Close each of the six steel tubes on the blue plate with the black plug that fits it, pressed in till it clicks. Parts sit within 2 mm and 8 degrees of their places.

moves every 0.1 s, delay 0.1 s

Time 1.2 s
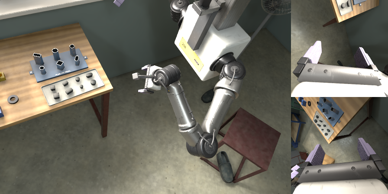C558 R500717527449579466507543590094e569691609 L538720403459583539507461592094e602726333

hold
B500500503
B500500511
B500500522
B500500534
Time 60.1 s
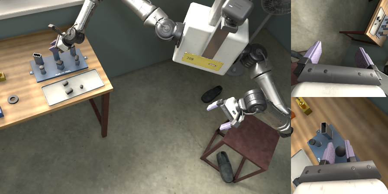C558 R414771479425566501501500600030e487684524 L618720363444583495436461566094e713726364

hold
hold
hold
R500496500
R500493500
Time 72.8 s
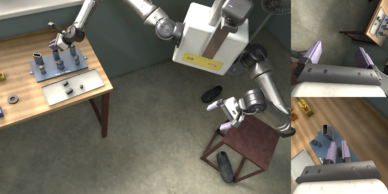C558 R414768479424565501501500600006e488683525 L618720363444583495436461566094e713726364

hold
hold
R500501500
R500503500
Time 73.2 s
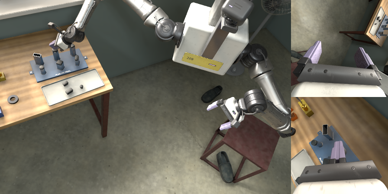C558 R414768479424565501501500600000e488683525 L618720363444583495436461566094e713726364

R500506499
R500511496499499498500
R501514494499498497500
R503519493499498497500
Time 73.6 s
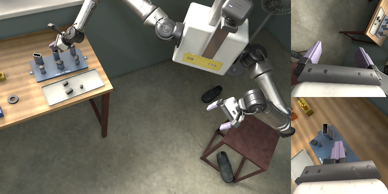C558 R413770478425566499500501600000e487684524 L618720363444583495436461566094e713726364

R505523493499498496500
R508524495
hold
hold
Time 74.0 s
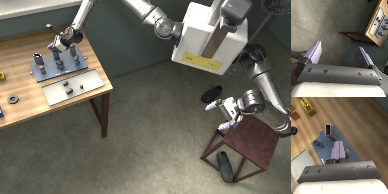C558 R412770476425566498499502600000e486684523 L617720363444582495436460566094e713726364

hold
R508517502501500498500
R508511505502501499500
R507505507502502499500
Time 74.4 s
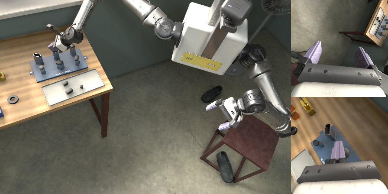C558 R413770477424565499500501600000e487684524 L618720363444583495436461566094e713726364

R504500506501502499500e502499503
R501498503
R500496501500500500540
R499496500500500500540
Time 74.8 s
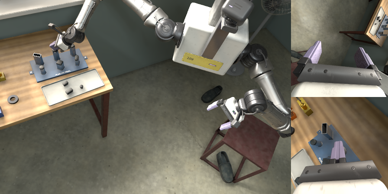C558 R414769479424566501501500600000e488683525 L619720363444583495436461566094e713726364

R499498500500500500540
R500500500500500500540
R501501500500500500540
R500501500500500500532
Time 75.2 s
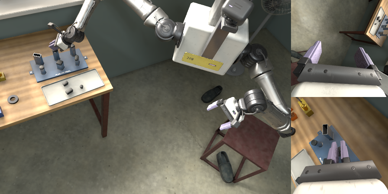C558 R414768479424566501501500600019e488683525 L618720363444583495436461566094e713726364

hold
R500500500
hold
hold
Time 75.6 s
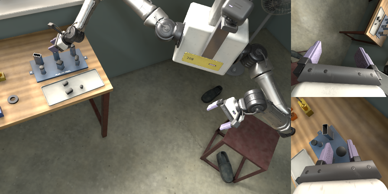C558 R414768479424566501501500600042e488683525 L618720363444583495436461566094e713726364

hold
R500503500
R500505500
R500506500
R500506500
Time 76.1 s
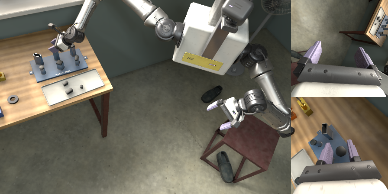C558 R414770479424566501501500600042e487684524 L618720363444583495436461566094e713726364

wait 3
R500500500500500500460
R500500500500500500460
R500500500500500500460
hold
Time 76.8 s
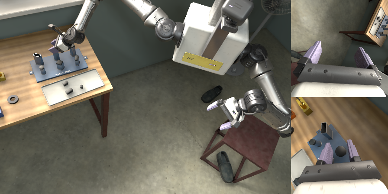C558 R414771479424565501501500600042e487684524 L618720363444583495436461566094e713726364

hold
R500500500500500500465
hold
hold
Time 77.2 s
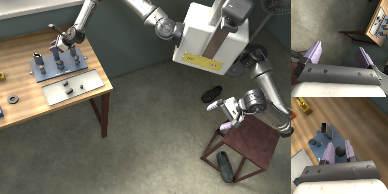C558 R414771479424565501501500600030e487684524 L618720363444583495436461566094e713726364

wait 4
R500499500
R500498500
hold
hold
hold
R500496500
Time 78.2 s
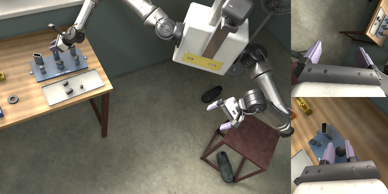C558 R414770479424566501501500600030e487684524 L618720363444583495436461566094e713726364

R500493500
R500492500
R500493500
hold
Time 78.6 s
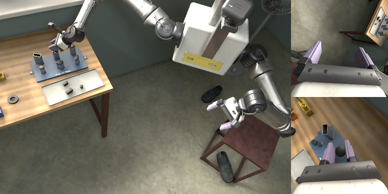C558 R414767479424566501501500600030e488682525 L618720363444583495436461566094e713726364

hold
R500503500
R500507500
R500509500
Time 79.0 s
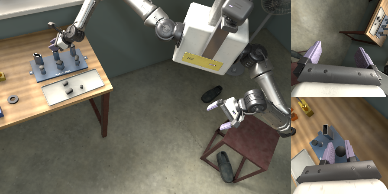C558 R414768479424565501501500600030e488683524 L618720363444583495436461566094e713726364

R500510500
hold
R501502500
hold
